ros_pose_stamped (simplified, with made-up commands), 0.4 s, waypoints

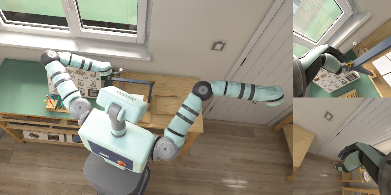R 447 -548 616, 1 0 -100, 99 -12 1, 22, tips 12 22 104, 20 56 105, 5 57 105. L 417 304 367, 0 -1 -100, -88 -47 1, 17, tips 13 -25 104, 20 -54 105, 6 -54 105. Base. Camera -322 -206 1486, 52 16 -84, 40 -91 7
right_pose: {position: {x: 0.4468, y: -0.5479, z: 0.6155}, orientation: {x: 0.748, y: 0.663, z: 0.002, w: 0.002}}
right_gripper: {position: 0.0221}
right_thumb: {thumb_x: 0.0124, thumb_y: 0.0219, thumb_z: 0.1041}
right_index: {index_x: 0.0202, index_y: 0.0561, index_z: 0.1050}
right_middle: {middle_x: 0.0055, middle_y: 0.0571, middle_z: 0.1050}
left_pose: {position: {x: 0.4174, y: 0.3037, z: 0.3669}, orientation: {x: 0.858, y: -0.513, z: 0.001, w: 0.007}}
left_gripper: {position: 0.0167}
left_thumb: {thumb_x: 0.0127, thumb_y: -0.0249, thumb_z: 0.1039}
left_index: {index_x: 0.0201, index_y: -0.0543, index_z: 0.1052}
left_middle: {middle_x: 0.0058, middle_y: -0.0540, middle_z: 0.1048}
base: {forward: 0.0000, left: 0.0000, turn_left: 0.000}

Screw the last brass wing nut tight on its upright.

right_pose: {position: {x: 0.4469, y: -0.5481, z: 0.6155}, orientation: {x: 0.748, y: 0.663, z: 0.007, w: 0.002}}
right_gripper: {position: 0.0223}
right_thumb: {thumb_x: 0.0128, thumb_y: 0.0220, thumb_z: 0.1040}
right_index: {index_x: 0.0201, index_y: 0.0561, index_z: 0.1049}
right_middle: {middle_x: 0.0056, middle_y: 0.0568, middle_z: 0.1050}
left_pose: {position: {x: 0.4180, y: 0.3035, z: 0.3664}, orientation: {x: 0.996, y: -0.089, z: -0.002, w: 0.001}}
left_gripper: {position: 0.0159}
left_thumb: {thumb_x: 0.0129, thumb_y: -0.0250, thumb_z: 0.1041}
left_index: {index_x: 0.0201, index_y: -0.0537, index_z: 0.1052}
left_middle: {middle_x: 0.0058, middle_y: -0.0541, middle_z: 0.1047}
base: {forward: 0.0001, left: 0.0000, turn_left: 0.000}
